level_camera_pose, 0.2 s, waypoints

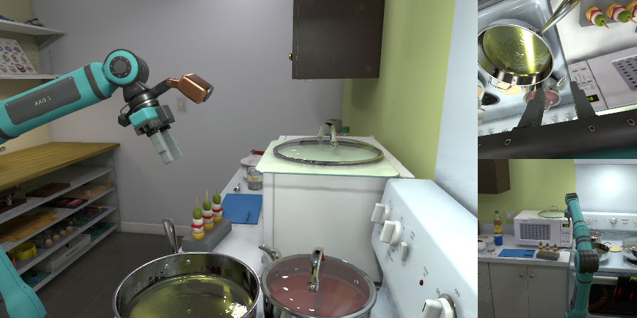R -161 177 791, 43 89 -12, 26 1 97, 40. Base. Camera 491, 0 23 97, 100 2 0
R460544448543589488526501597040 B500500500

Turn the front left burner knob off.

R459544448537593495510501599040
